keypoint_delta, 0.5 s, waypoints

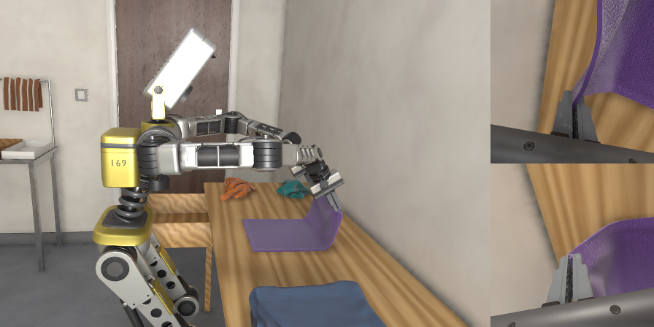R 335 432 1190, 52 85 8, -84 53 -12, 4. L 302 433 1431, 52 85 7, -84 53 -11, 3. Base. Camera 1363, 1 24 97, 100 -5 0

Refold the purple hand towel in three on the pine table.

R424587494490507497497502498 L424587493497501501490507500 B500500500
